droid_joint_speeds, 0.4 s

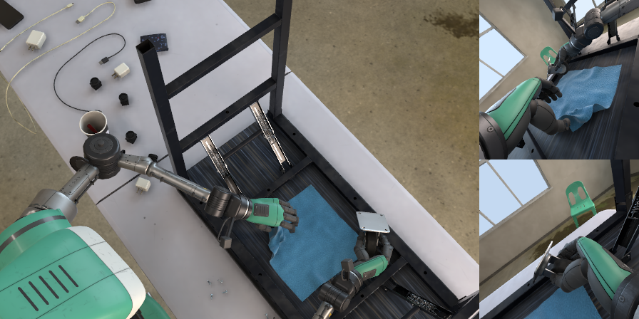R joints 56 33 -35 71 25 -24 97, 793 -229 817, 63 67 -39, 73 -68 0, 32, tips 14 22 124, 18 69 125, 4 69 125, -13 68 122, -28 64 109. L joints 86 31 -81 98 42 -41 38, 611 -58 816, 26 -22 -94, -70 63 -34, 51, tips 15 -14 124, 21 -79 125, 4 -79 125, -13 -80 121, -28 -82 109. Torso joints 144. Camera 247 -386 2340, 24 33 -91, 79 -61 -2

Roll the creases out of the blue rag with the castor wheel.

[0.00, 0.00, 0.00, 0.00, 0.00, 0.00, 0.00, 0.83, 0.000, 0.000, 0.000, 0.000, 0.000, 0.000, 0.000, 0.000, 0.000, 0.000, 0.000, 0.000, 0.000, 0.000, 0.000, 0.00, -0.04, 0.00, -0.12, 0.06, 0.08, -0.08, 0.47, 0.000, 0.000, 0.000, 0.000, 0.000, 0.000, 0.000, 0.000, 0.000, 0.000, 0.000, 0.000, 0.000, 0.000, 0.000, 0.000]
